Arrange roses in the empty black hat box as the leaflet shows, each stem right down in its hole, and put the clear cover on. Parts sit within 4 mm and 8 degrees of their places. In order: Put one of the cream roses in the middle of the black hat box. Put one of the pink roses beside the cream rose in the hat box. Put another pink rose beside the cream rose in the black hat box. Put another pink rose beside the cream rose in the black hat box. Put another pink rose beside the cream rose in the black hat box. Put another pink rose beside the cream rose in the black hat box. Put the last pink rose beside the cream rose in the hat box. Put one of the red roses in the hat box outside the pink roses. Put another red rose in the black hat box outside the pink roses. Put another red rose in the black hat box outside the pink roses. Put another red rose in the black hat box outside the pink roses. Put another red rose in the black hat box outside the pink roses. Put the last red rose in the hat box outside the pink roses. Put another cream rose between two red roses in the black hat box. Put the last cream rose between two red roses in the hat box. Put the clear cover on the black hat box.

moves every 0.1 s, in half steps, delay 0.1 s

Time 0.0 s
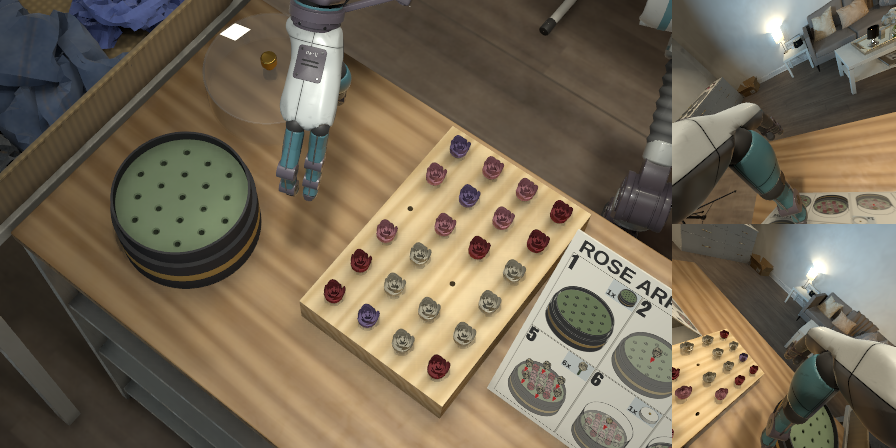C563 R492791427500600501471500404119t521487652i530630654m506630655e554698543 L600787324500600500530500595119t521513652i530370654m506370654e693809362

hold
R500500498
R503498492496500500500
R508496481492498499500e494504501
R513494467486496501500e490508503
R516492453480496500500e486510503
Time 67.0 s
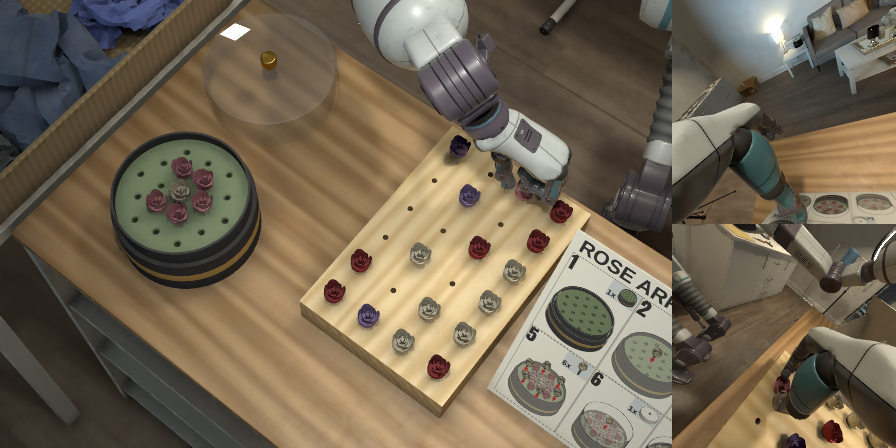C563 R564840439500600500591500458016t522532653i523583655m509555592e505809550 L600787324500600500530500595119t521513652i530370654m506370654e693809362

Rt500508498i501489497m500499496
R500488500t501509498
R500464500t501510498i502490498m500500496
R500432500m500500496
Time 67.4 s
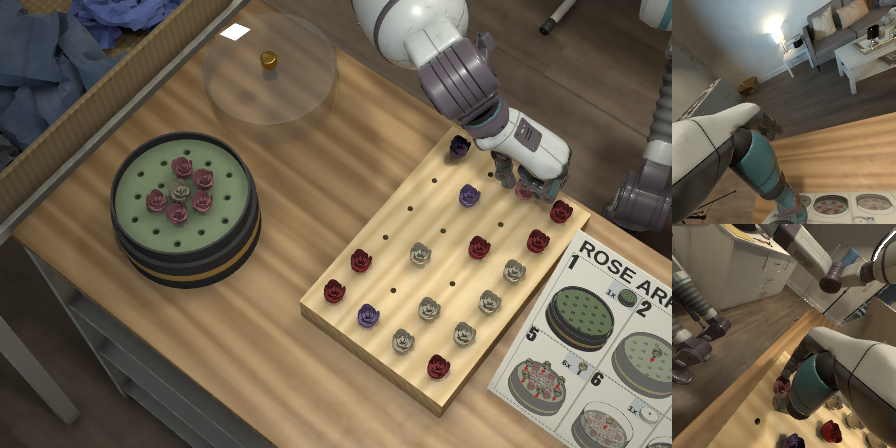C563 R564837439500600499591500458014t522532653i523580654m509554588e505809549 L600787324500600500530500595119t521513652i530370654m506370654e693809362

R500406500500502500500m500500496
R484396501500512500500m500500496e493472485
R454402500502526498500
R422424501502536498500m500500496
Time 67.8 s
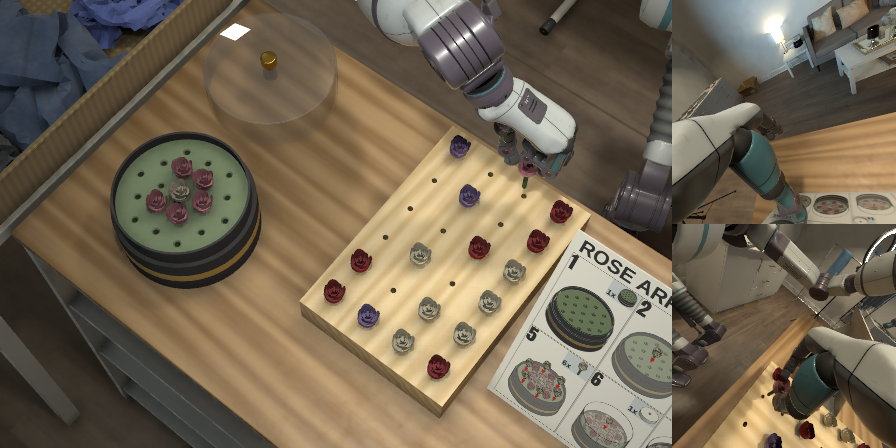C563 R561818438499600499587500451014t521532653i524580655m509554583e504805547 L600787324500600500530500595119t521513652i530370654m506370654e693809362

R397448503500540500500
R385474502500540500500
R381488502502540500500m500501498
R379498502502540500500
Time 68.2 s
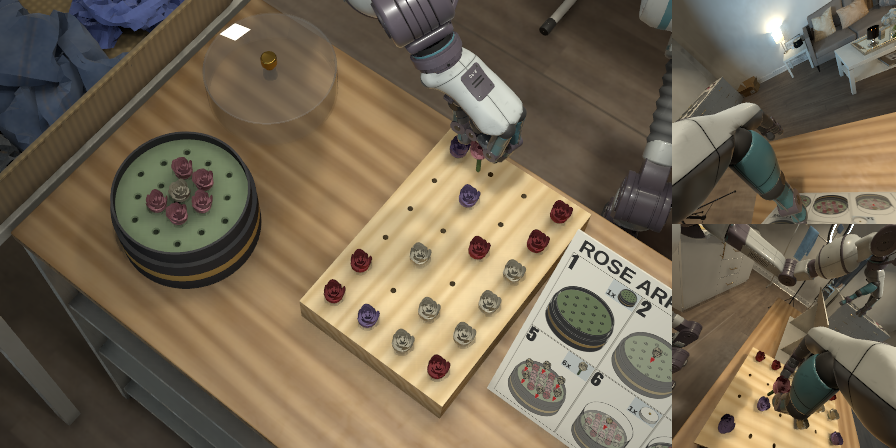C563 R540811439500600500571500429015t521532653i524580655m509555580e506811551 L600787324500600500530500595119t521513652i530370654m506370654e693809362

R379500502502542502500e512522523
R377502502500542502500
R377502502500540502500
R377504504500540502500
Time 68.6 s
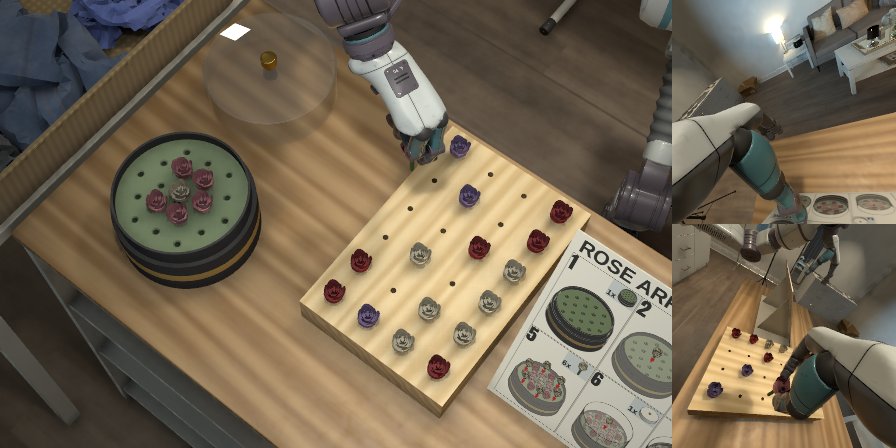C563 R516810439501600500548499412015t521532653i524580655m509555579e508815555 L600787324500600500530500595119t521513652i530370654m506370654e693809362

R377504502502540502500
R379502502502542502500
R379502502502542502500e500492504
R379502504500542504500e498490500
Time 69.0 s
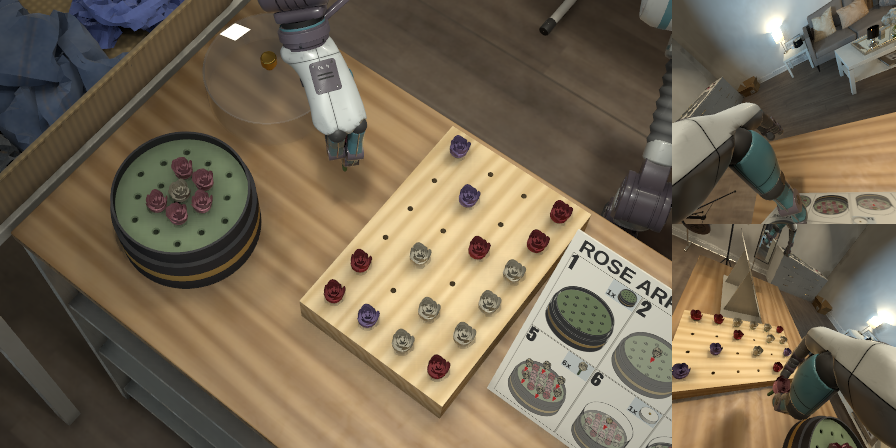C563 R492810439501600500522500403015t521532653i524580655m509555579e508815555 L600787324500600500530500595119t521513652i530370654m506370654e693809362

R377502502500540504500e496486498
R377502502500540504500e495484494
R377504502502542502500
R377504504502542502500
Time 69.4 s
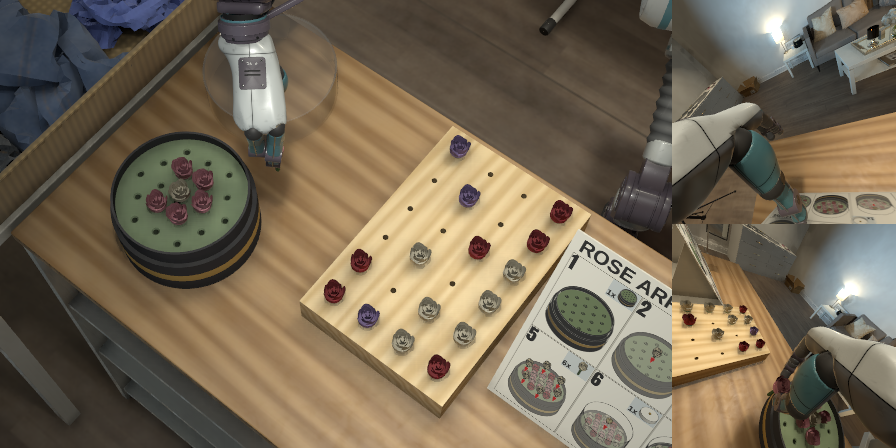C563 R468810439501600500495500400015t521532653i524580655m509555579e507812553 L600787324500600500530500595119t521513652i530370654m506370654e693809362

R379504504500540504500
R379502504500540504500
R379502502500542504500t502511498m500501500
R388502500502538504500
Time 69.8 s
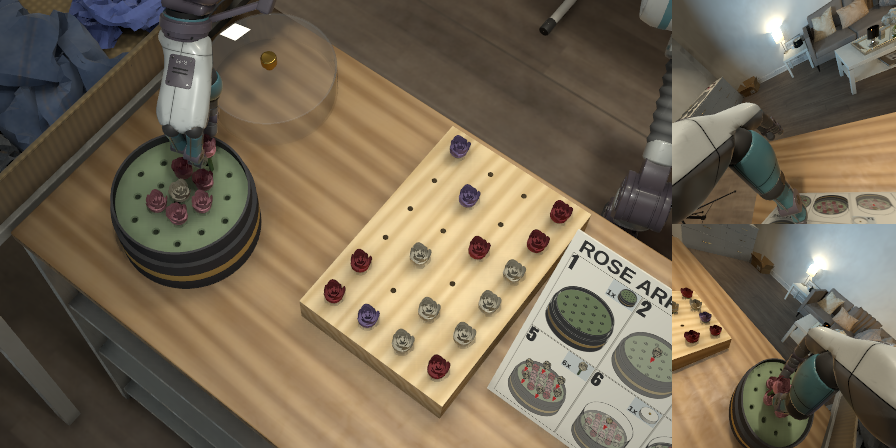C563 R445810440501600500468500405015t522532653i524580655m509555579e505806549 L600787324500600500530500595119t521513652i530370654m506370654e693809362

R403504502502532504500
R432506502502524504500
R466514501
R490516501
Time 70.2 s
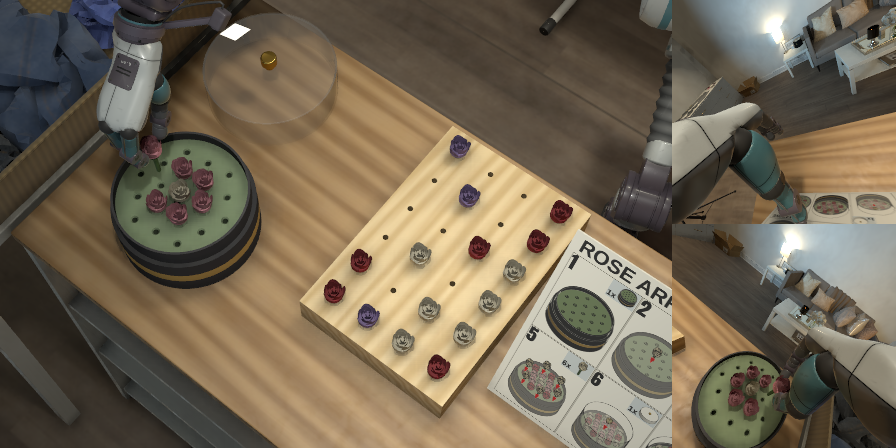C563 R430811439501600501453501412015t522533653i524580655m509556579e503801546 L600787324500600500530500595119t521513652i530370654m506370654e693809362

R498512502
hold
R500502500
hold
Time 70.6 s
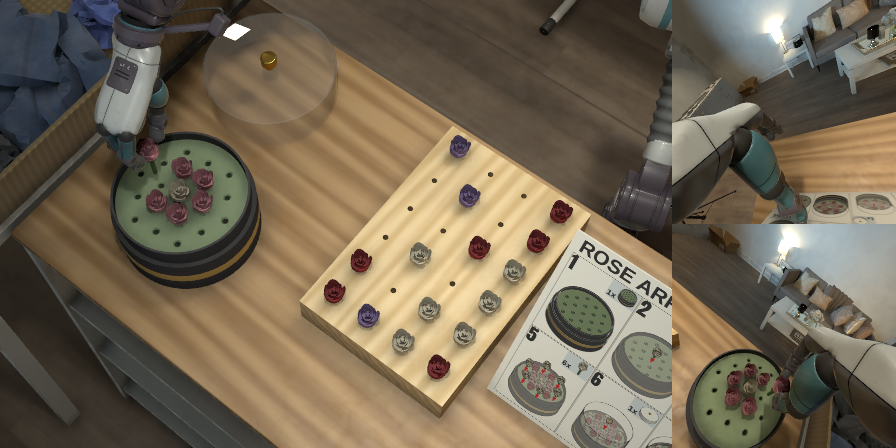C563 R430812440500600501453501412015t522533653i524580655m509556579e503802546 L600787324500600500530500595119t521513652i530370654m506370654e693809362

R500502500
R500512500
R500526502
R500536502
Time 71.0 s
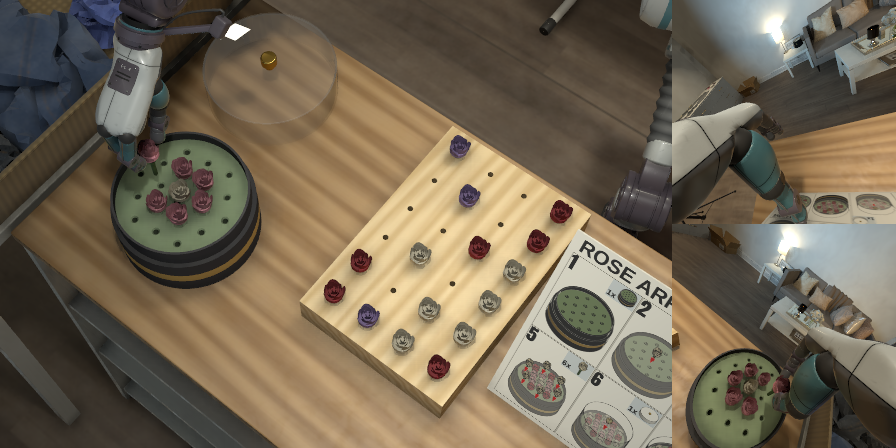C563 R430815440500600501453501412015t522533653i524580655m509556579e504803547 L600787324500600500530500595119t521513652i530370654m506370654e693809362

R500540500
R500540500e505508512
R500540500
R500536500
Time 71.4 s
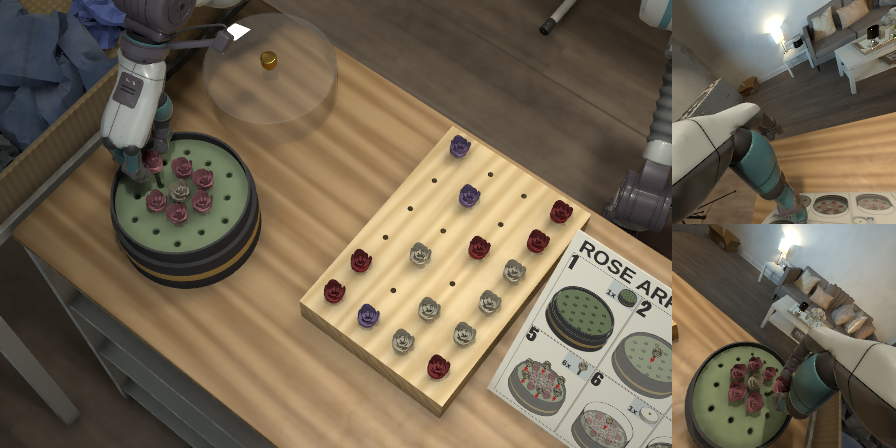C563 R430823440500600501453501412015t522533653i524580655m509556579e505805549 L600787324500600500530500595119t521513652i530370654m506370654e693809362

R500530500498500500500
R500516500
hold
hold
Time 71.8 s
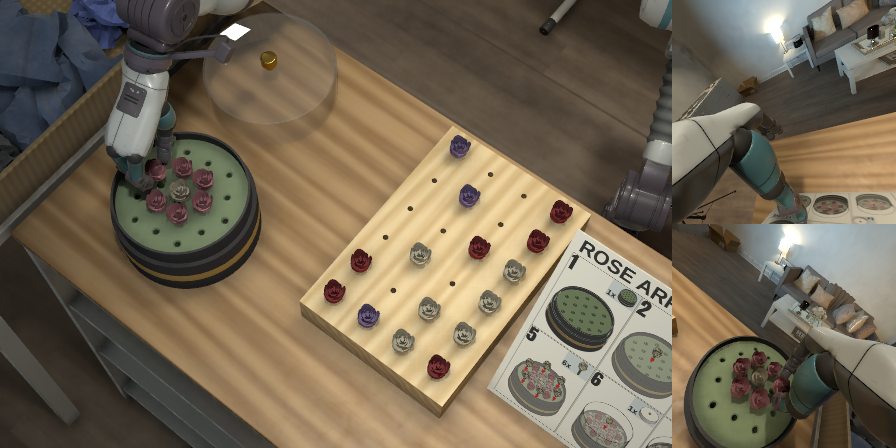C563 R430827440500600500453500412015t522533653i524580655m509556579e505807550 L600787324500600500530500595119t521513652i530370654m506370654e693809362

hold
hold
Rt501505499i500495499
R500498500t501500500i500499500
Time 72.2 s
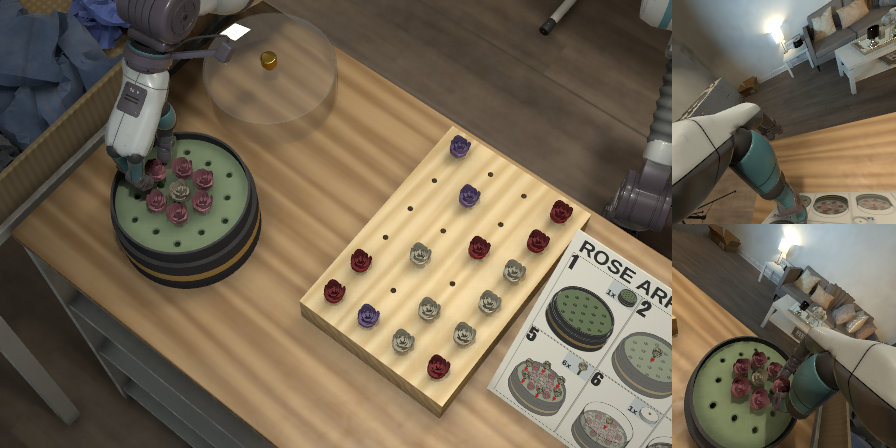C563 R430827440500600500453500412015t522533653i524581655m509556579e505807550 L600787324500600500530500595119t521513652i530370654m506370654e693809362

Rt500499500i500501500
hold
Rt499499500i500501500
Ri500501500
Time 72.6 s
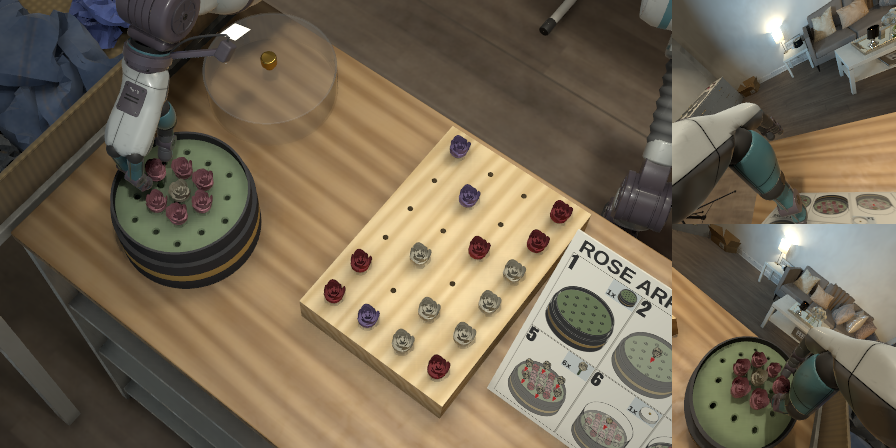C563 R430826440500600500453500412018t522531653i523582655m509556579e505807550 L600787324500600500530500595119t521513652i530370654m506370654e693809362

Rt500495500i500505500m500500501
R500498500t500493500i499509500m500499506
R506484495m500500507
R517468487t499497500m499500507
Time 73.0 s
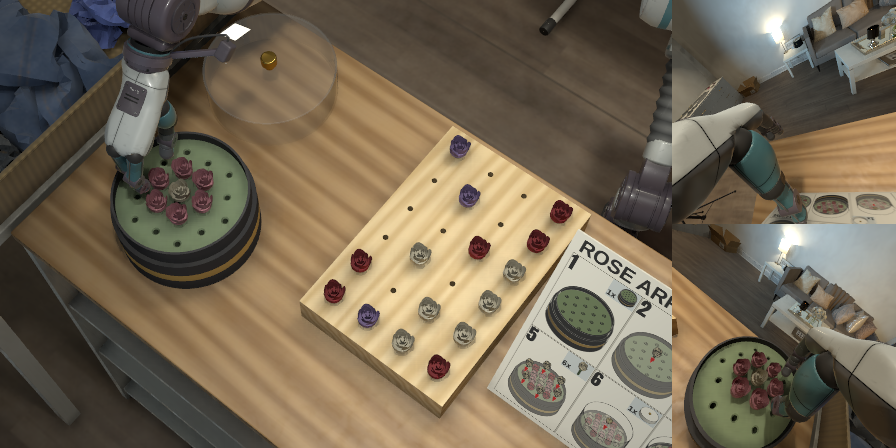C563 R431825440500600500453500412028t522525653i523591655m509555584e505807550 L600787324500600500530500595119t521513652i530370654m506370654e693809362

R545468470500496500500i499501500m499500507
R572480454500492500500m500499506
R587492441500488500500m500499504
R592498438500486500500t500501500
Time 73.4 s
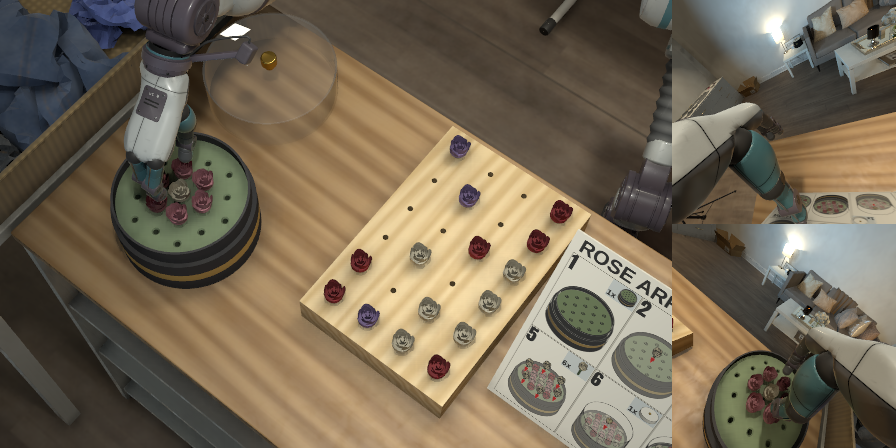C563 R443821432499600500457500410029t521523653i522592655m509555591e504806549 L600787324500600500530500595119t521513652i530370654m506370654e693809362

R594502438500484498500m500500501
R594502438500484498500m500500501
R594502438500484498500
R594506438500484500500
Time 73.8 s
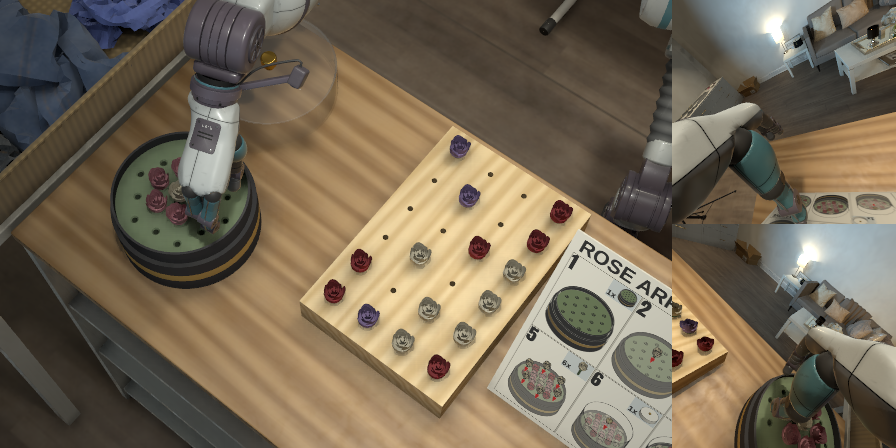C563 R462821419499600501467501406028t521524653i522592655m509554593e503803546 L600787324500600500530500595119t521513652i530370654m506370654e693809362

R591514440498484500500
R591520440498484498500
R589526439498482498500
R587530441500484498500
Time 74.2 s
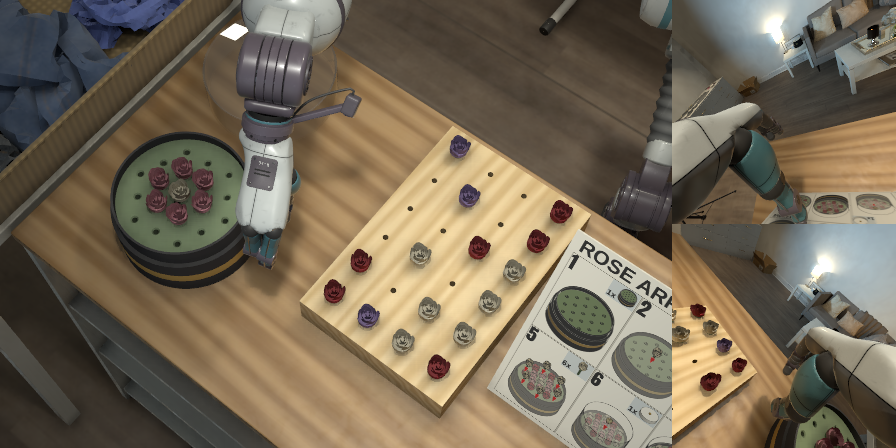C563 R480825407499600501477500403028t521524653i522592655m509554593e502798542 L600787324500600500530500595119t521513652i530370654m506370654e693809362

R581536447500484498500
R570536454498486498500
R543528472
R517518487
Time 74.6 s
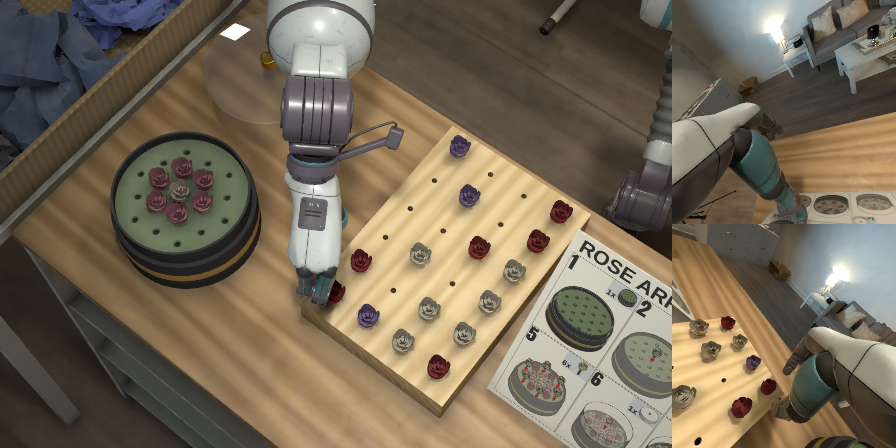C563 R494832398499600501486501401028t521524653i522592655m509554593e500793537 L600787324500600500530500595119t521513652i530370654m506370654e693809362

R500508498
R498506500
R498502502500500500500
R500502500
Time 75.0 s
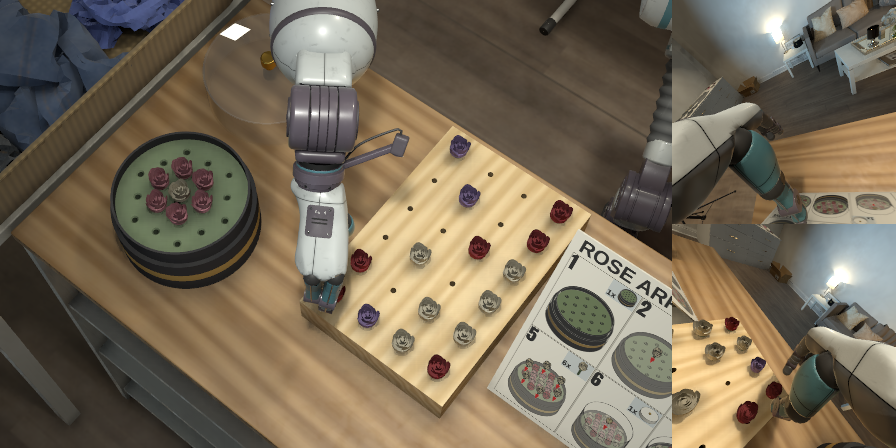C563 R494833398500600500486500401028t521524653i522592655m509554593e501793537 L600787324500600500530500595119t521513652i530370654m506370654e693809362

R500500500
hold
hold
R502516500t500504500i501495500
R502532500t500506500i501493500
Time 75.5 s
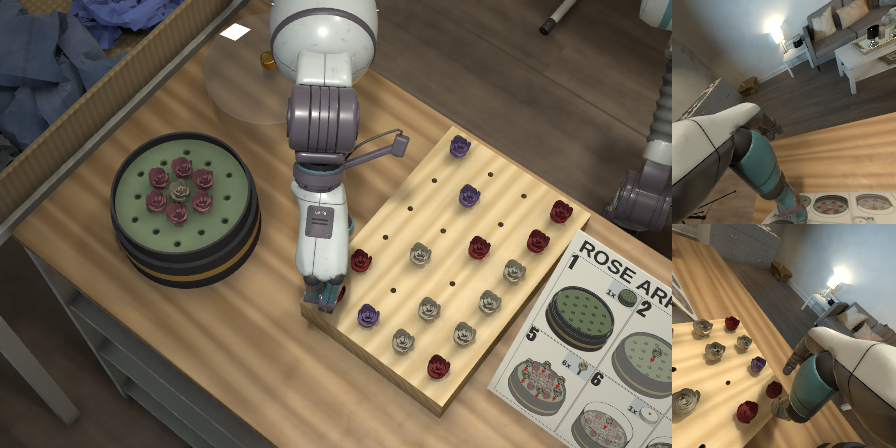C563 R494834398500600500486500401027t521525654i522591655m509554593e501793537 L600787324500600500530500595119t521513652i530370654m506370654e693809362

R502540500i501493500
R500530500t500505500i500493500
R500518500t500504500i501493500
Rt500505500i501493500
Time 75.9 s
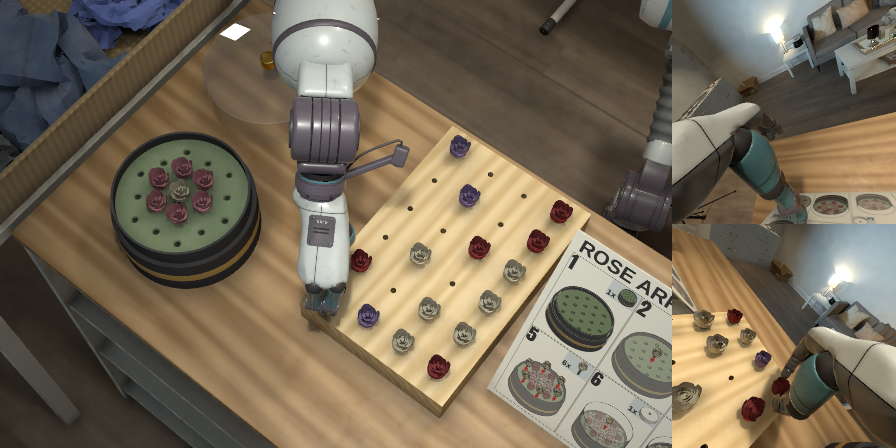C563 R494840398500600501486500401016t522531654i523582655m509554593e501794538 L600787324500600500530500595119t521513652i530370654m506370654e693809362

Rt500502499i500496499
Rt501506498i501493497m500500498
Rt501510497i501489496m500499496
Rt501511498
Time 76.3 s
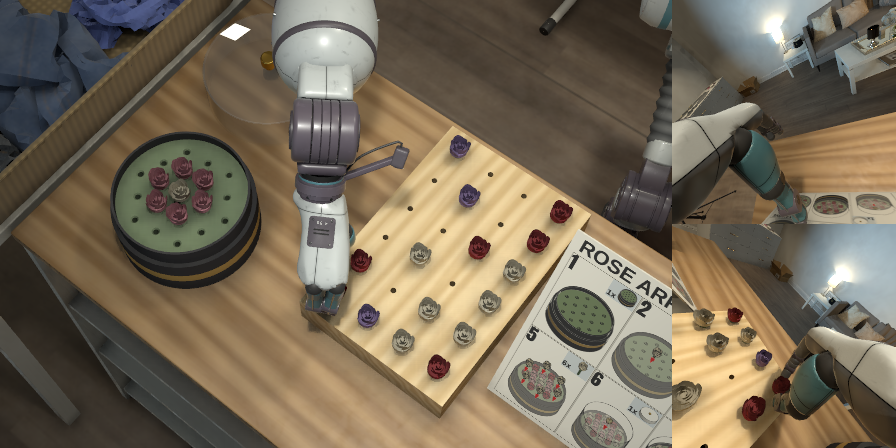C563 R494840398500600500486500401015t522532653i523581655m509554591e501794538 L600787324500600500530500595119t521513652i530370654m506370654e693809362

Rt501510498m500500496
Rm500500496
R502496500m500500496
R502476500m500500496
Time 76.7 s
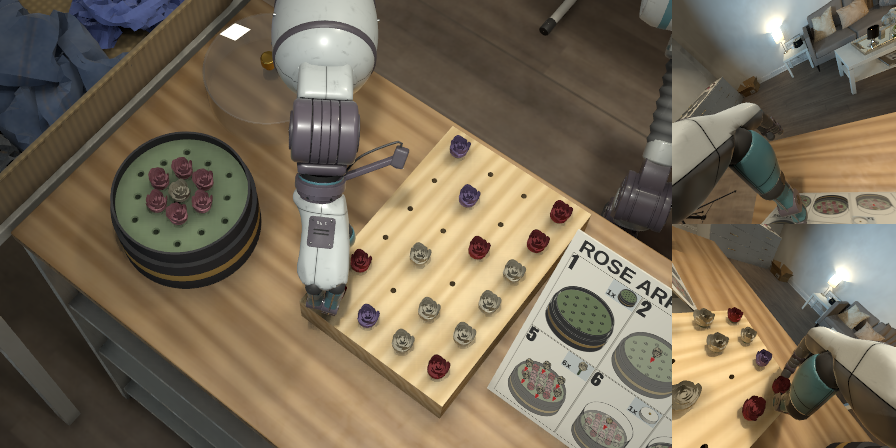C563 R494840398500600501486500401014t521533653i523581655m509554586e501794538 L600787324500600500530500595119t521513652i530370654m506370654e693809362

R502452500
R500422502m500500496
R496404502
R477398508500506500500m500501497
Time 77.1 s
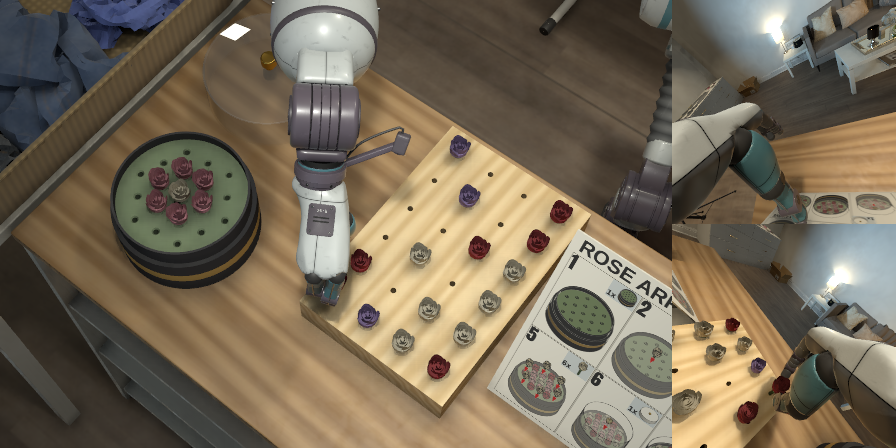C563 R494827398500600500486500401014t521533653i523581654m509554581e500792537 L600787324500600500530500595119t521513652i530370654m506370654e693809362

R454410516500514500500
R428432526500518500500
R409456532502518500500
R397476535502518500500
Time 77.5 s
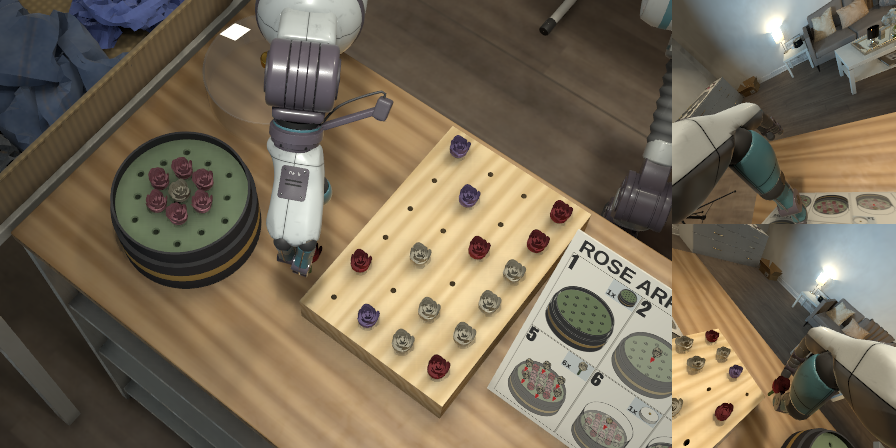C563 R482812403500600500476500403015t521533653i523581654m509555579e500790537 L600787324500600500530500595119t521513652i530370654m506370654e693809362

R394490537500518500500
R392498537500518500500
R394502539502518502500
R394500537502518502500
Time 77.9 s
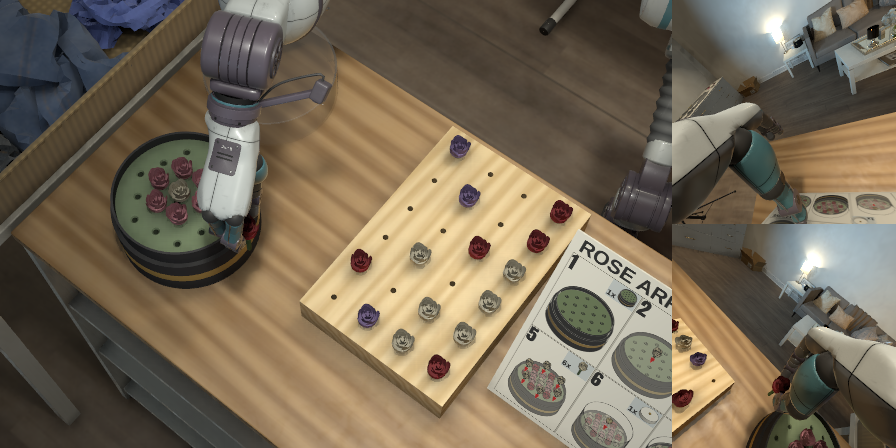C563 R460811410501600500464501407015t521533653i523581654m509555579e501792538 L600787324500600500530500595119t521513652i530370654m506370654e693809362

R394500537500520502500
R392500537500518502500
R396502537502518502500
R409502532502516502500
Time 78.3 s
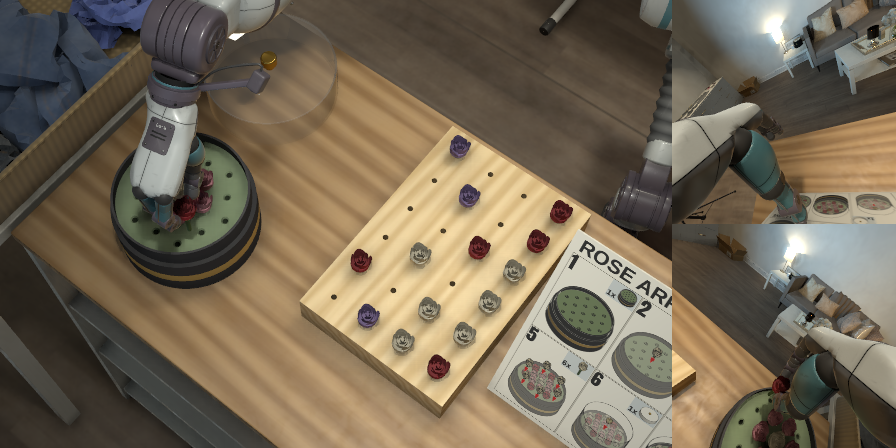C563 R439810417501600500453501412015t521533653i523581654m509555579e500790537 L600787324500600500530500595119t521513652i530370654m506370654e693809362

R430504524500514502500
R459508513
R486514505
R498512500
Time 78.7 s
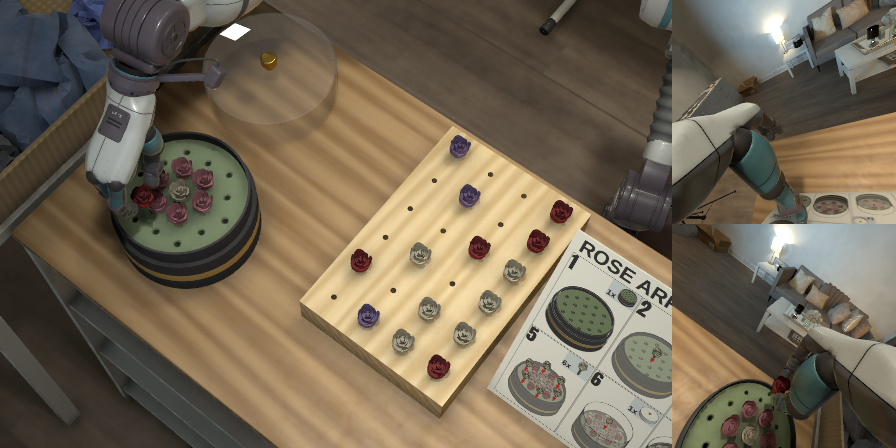C563 R430812421501600500448500415015t521533653i523581654m509555579e500789536 L600787324500600500530500595119t521513652i530370654m506370654e693809362

hold
hold
hold
R502514502
R504530502
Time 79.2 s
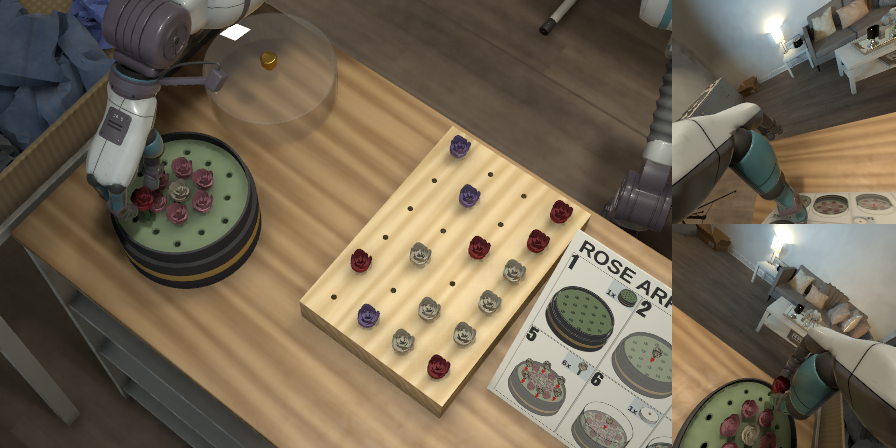C563 R430813421500600500448500415015t521533653i523581654m509555579e500789536 L600787324500600500530500595119t521513652i530370654m506370654e693809362

R502542502
R500540500
R500538500
R502538500
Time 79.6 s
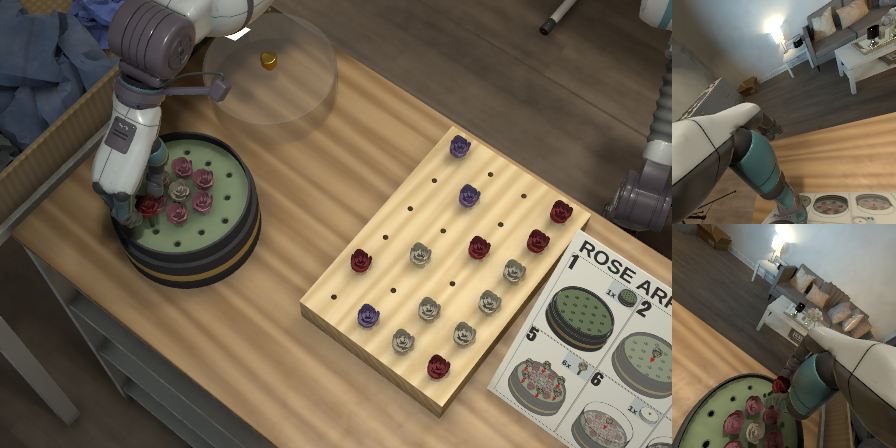C563 R430820421500600500448500415015t521533653i523581654m509555579e501793538 L600787324500600500530500595119t521513652i530370654m506370654e693809362

R500534500
R500528500
R500516500
hold
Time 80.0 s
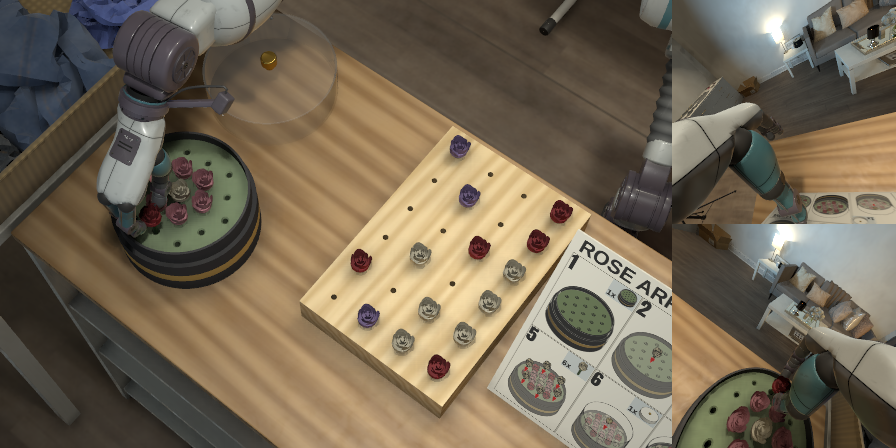C563 R430827421500600500448500415015t521533653i523581654m509555579e501795539 L600787324500600500530500595119t521513652i530370654m506370654e693809362

hold
hold
Rt501505499i501495499
R500498500t500501500i500499500
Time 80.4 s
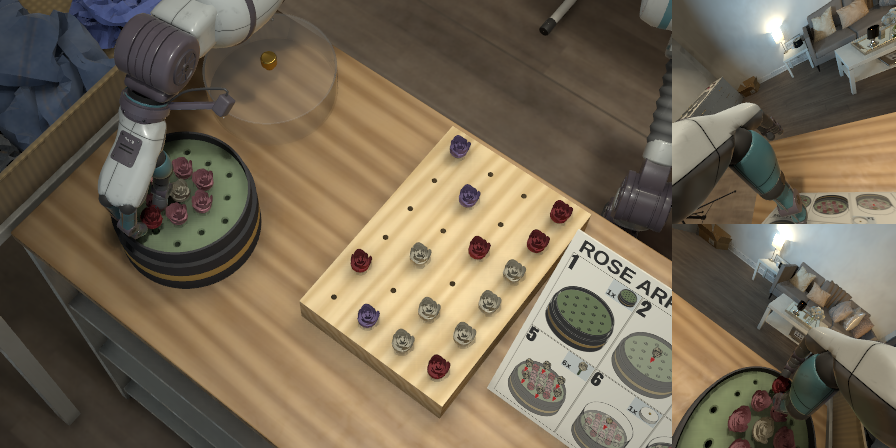C563 R430827421500600500448500415015t522533653i523581654m509555579e501795539 L600787324500600500530500595119t521513652i530370654m506370654e693809362

Rt500499500i500501500
hold
Rt500499500i500501500
Rt500499500
Rt500495500i499505500m500500501
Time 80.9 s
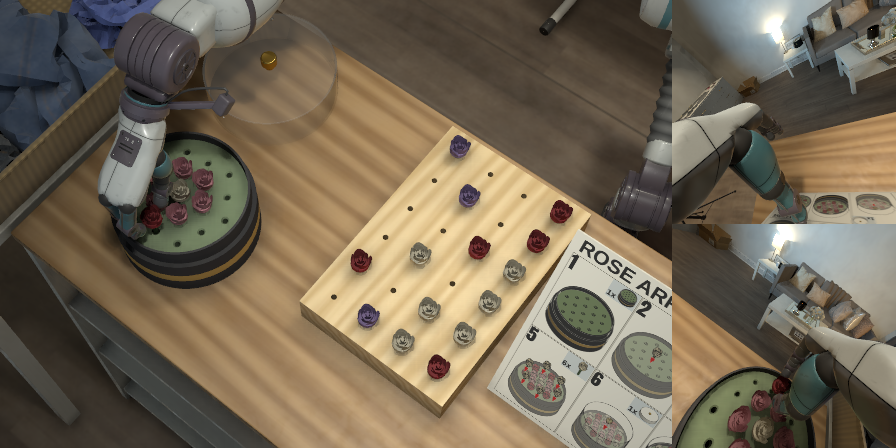C563 R430827421500600500448500415018t521531653i523583655m509555579e501795539 L600787324500600500530500595119t521513652i530370654m506370654e693809362

R500498500t500493500i499508500m500499506
R506484499i499507500m500500507
R518468498t500498500m500500508
R551466492i500502500m500500507
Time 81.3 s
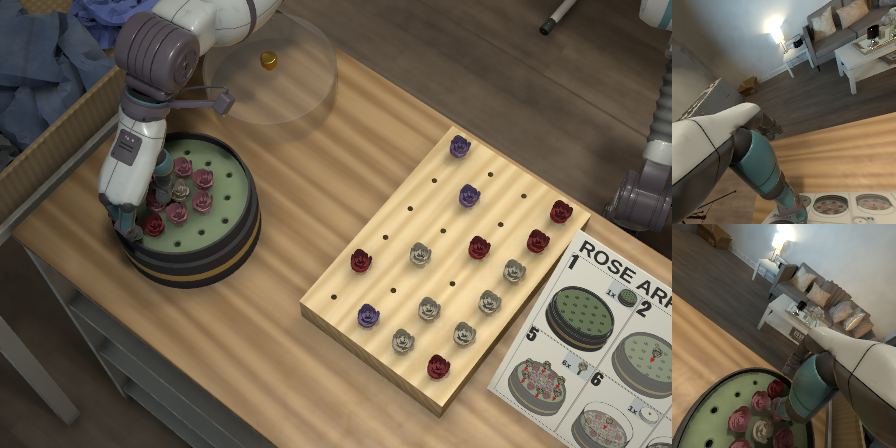C563 R432824421500600500448500415028t521524653i522591655m509554587e501794539 L600787324500600500530500595119t521513652i530370654m506370654e693809362

R581478487m500500505
R602494483
R606500483m500500502
R608502483
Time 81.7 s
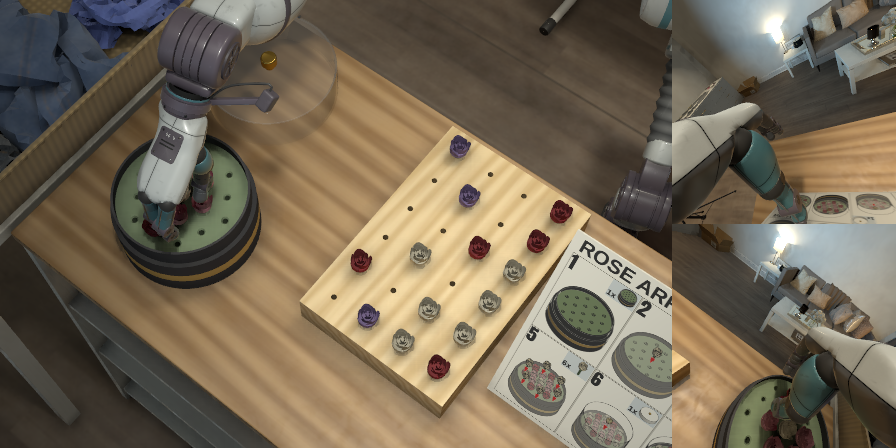C563 R450821418499600500447500415028t521525653i522592655m509554592e502801542 L600787324500600500530500595119t521513652i530370654m506370654e693809362

R610502483
R610504481
R610508481e503504510
R608514483
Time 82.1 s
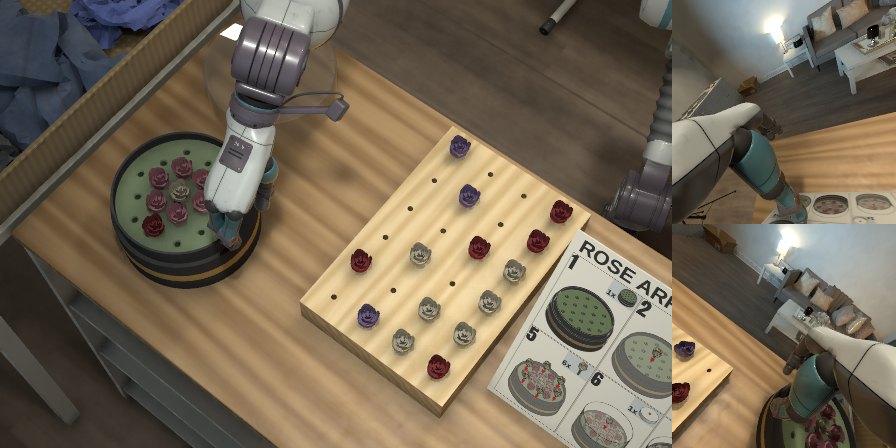C563 R471822415499600500447499415028t521525653i522592655m509554593e503805545 L600787324500600500530500595119t521513652i530370654m506370654e693809362

R606520483
R604526483
R604532483
R596534486
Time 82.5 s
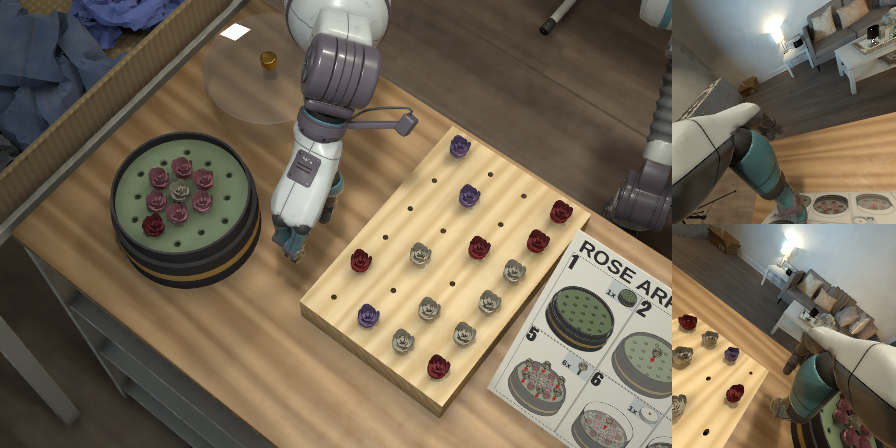C563 R492827412499600500447500415028t521525653i522592655m509554593e503805545 L600787324500600500530500595119t521513652i530370654m506370654e693809362

R581532489
R551524492
R520518496
R502510500
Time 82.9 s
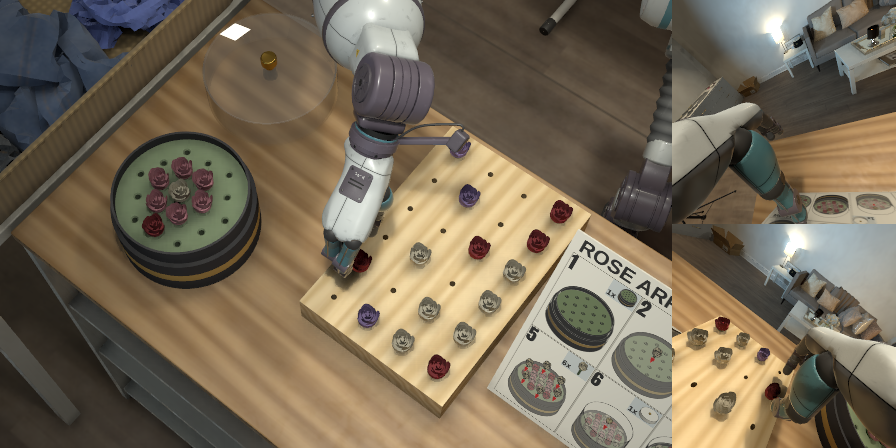C563 R504832410499600500447500415028t521525653i522592655m509554593e503804544 L600787324500600500530500595119t521513652i530370654m506370654e693809362

R498506500
hold
R500502500
hold
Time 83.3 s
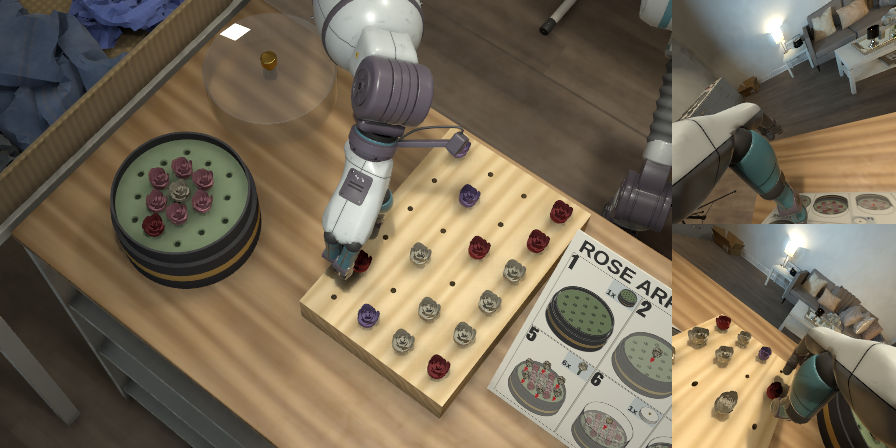C563 R504833410500600500447500415028t521525653i522592655m509554593e503804544 L600787324500600500530500595119t521513652i530370654m506370654e693809362

hold
hold
R500518502t500503500i500496500
R498534502t500505500i500494500
R498540502
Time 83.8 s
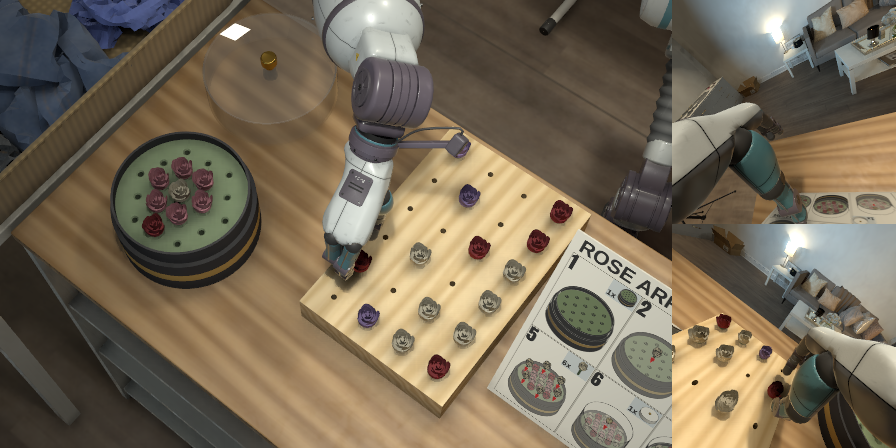C563 R504836410500600500448500415024t521527653i522589655m509554593e503806545 L600787324500600500530500595119t521513652i530370654m506370654e693809362

R498530500t500504500i501494500
R500516500t500503500i501494500
R502506500t500504500i501494500
Rt500504500i501495500
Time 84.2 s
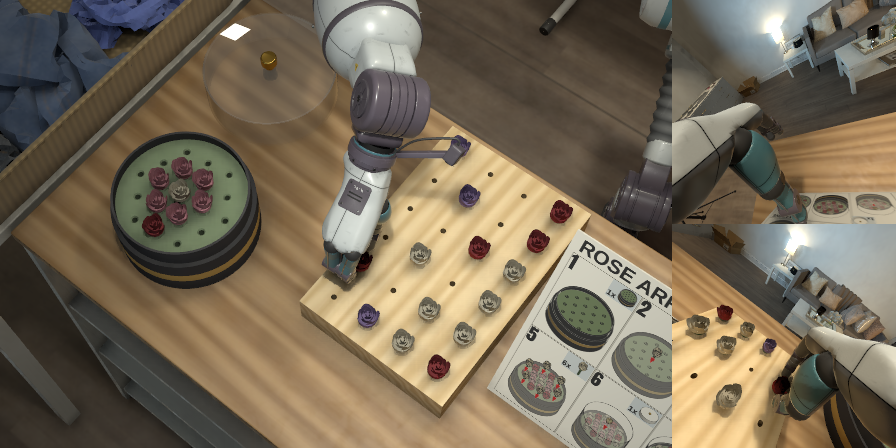C563 R503840410500600500447500415017t521531653i523582655m509554593e504807546 L600787324500600500530500595119t521513652i530370654m506370654e693809362

R500502500t500499500i500498500
Rt500503499i500494498m500500499
Rt501507498i501491497m500500496
Rt501510498i502489497
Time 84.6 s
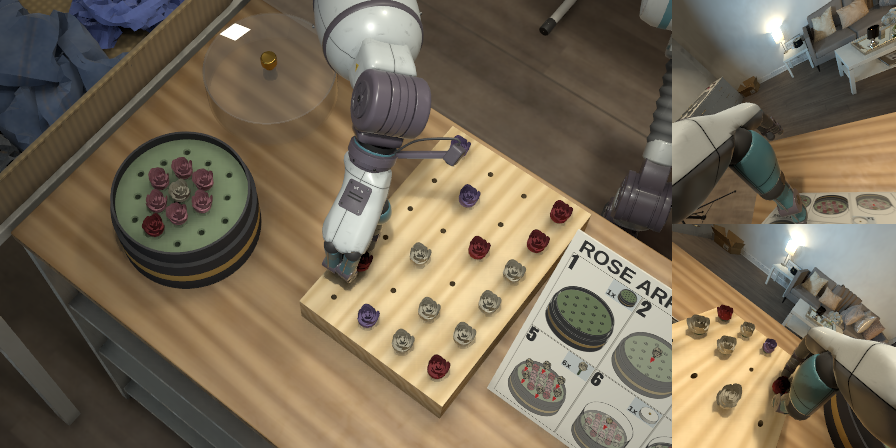C563 R503840410500600500447500415015t521532653i523581655m509554591e504807546 L600787324500600500530500595119t521513652i530370654m506370654e693809362

R502486500m500500496
R502462500m500500496
R500432500m500500496
R500406502m500500496
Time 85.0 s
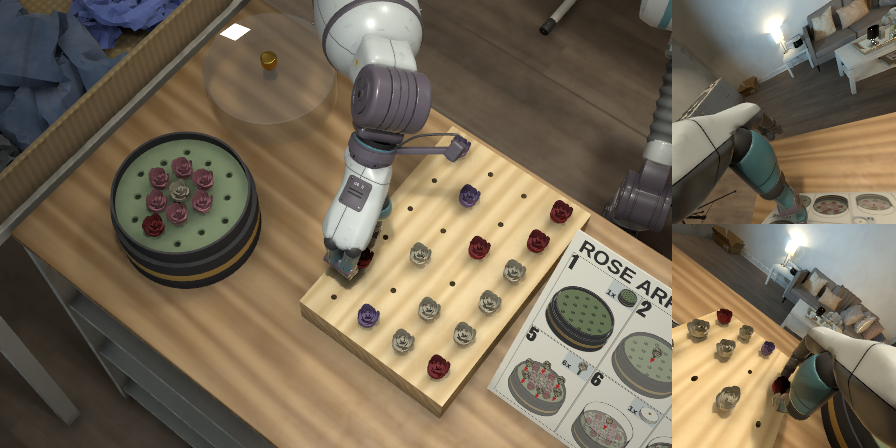C563 R503834410500600500448500415014t521532653i524580655m509554586e503805545 L600787324500600500530500595119t521513652i530370654m506370654e693809362

R484396505500494500500m500500496
R459400513500488500500
R428424522502482500500t501510498m500500496
R407448530502480500500
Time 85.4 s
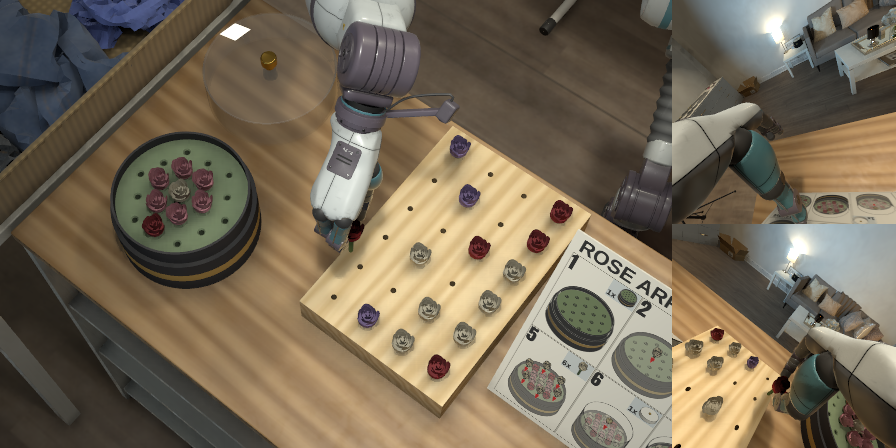C563 R496815413499600500454500411014t522532653i524580655m509554581e502802543 L600787324500600500530500595119t521513652i530370654m506370654e693809362

R393472533500480500500
R389488535500482500500m500501499e503508508
R387498535500482500500
R387500535500482502500
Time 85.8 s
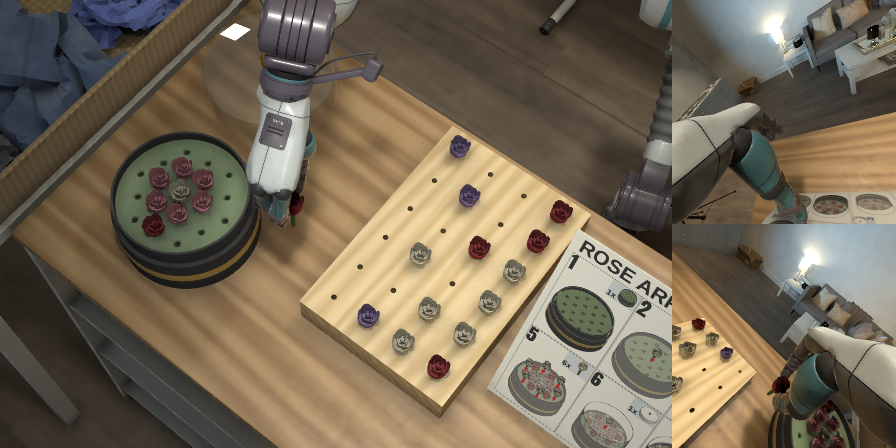C563 R475811419500600501466501406015t522532653i524580655m509555579e503804545 L600787324500600500530500595119t521513652i530370654m506370654e693809362

R387500535500482502500
R387500535500482502500
R389500535500480502500
R389502535500480502500
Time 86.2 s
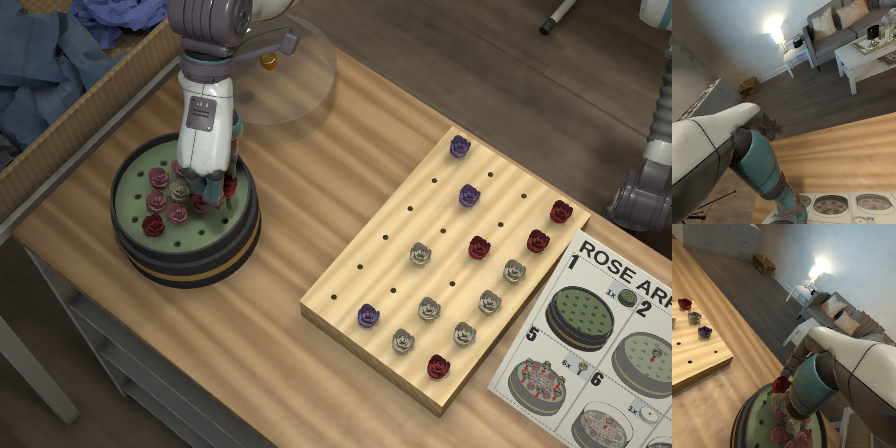C563 R452811426500600500480500402015t522532653i524580655m509555579e502802543 L600787324500600500530500595119t521513652i530370654m506370654e693809362

R389502535502482502500
R389500535502482502500
R397498531502484502500
R411498529500486502500
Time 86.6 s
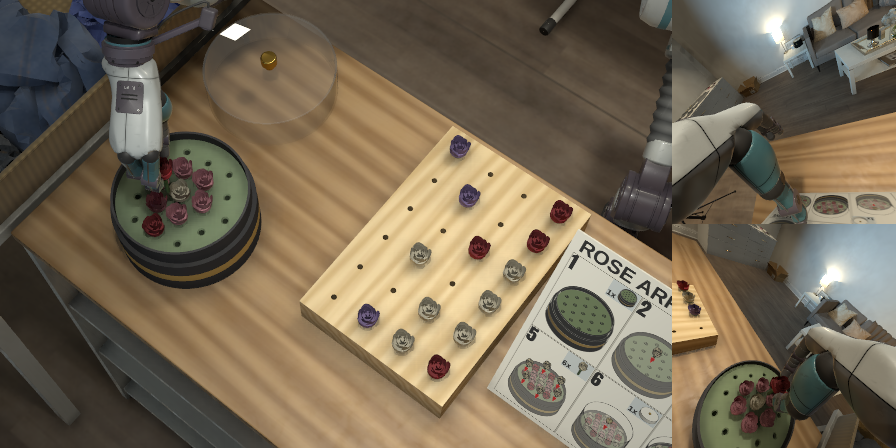C563 R430811432500600500493500400015t522532653i524580655m509555579e501790537 L600787324500600500530500595119t521513652i530370654m506370654e693809362

R438504519500490502500
R471512510
R494514501
hold
